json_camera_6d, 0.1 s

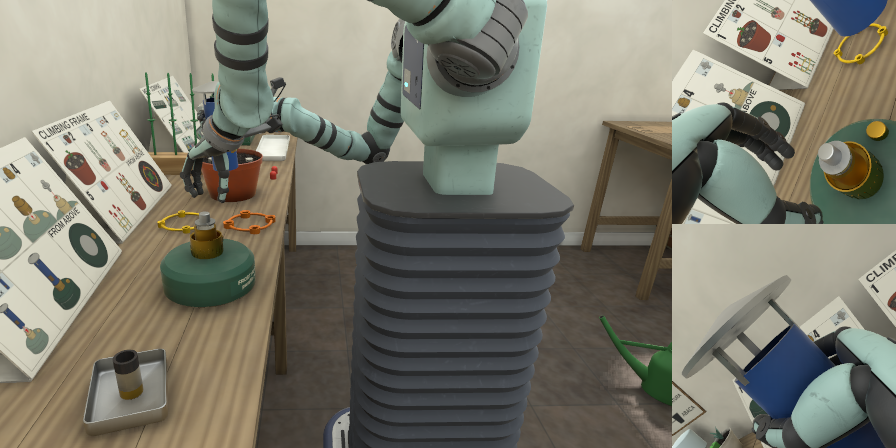R -239 -200 928, -16 38 -91, -99 -9 14, 20, tips 13 22 103, 18 62 106, 2 46 105. L -224 -55 845, -4 91 41, 87 24 -43, 42, tips 12 -12 104, 18 -66 105, 3 -66 105. Base. Camera 495, 2 -92 -39
{"right": {"position": [-0.239, -0.200, 0.928], "rotation": [0.031, -0.920, -0.391, -0.987, -0.091, 0.135], "gripper": 0.020, "thumb": [0.013, 0.022, 0.103], "index": [0.018, 0.062, 0.106], "middle": [0.002, 0.046, 0.105]}, "left": {"position": [-0.224, -0.055, 0.845], "rotation": [0.493, -0.341, 0.801, 0.869, 0.235, -0.435], "gripper": 0.042, "thumb": [0.012, -0.012, 0.104], "index": [0.018, -0.066, 0.105], "middle": [0.003, -0.066, 0.105]}, "base": [0.000, 0.000, 0.000]}

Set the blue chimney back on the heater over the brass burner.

{"right": {"position": [-0.237, -0.173, 0.873], "rotation": [0.040, -0.930, -0.365, -0.996, -0.010, -0.085], "gripper": 0.005, "thumb": [0.015, 0.042, 0.098], "index": [0.018, 0.057, 0.106], "middle": [0.004, 0.035, 0.100]}, "left": {"position": [-0.195, -0.046, 0.792], "rotation": [0.415, -0.362, 0.835, 0.910, 0.189, -0.370], "gripper": 0.050, "thumb": [0.012, -0.008, 0.105], "index": [0.018, -0.070, 0.105], "middle": [0.003, -0.070, 0.105]}, "base": [0.000, 0.000, 0.000]}
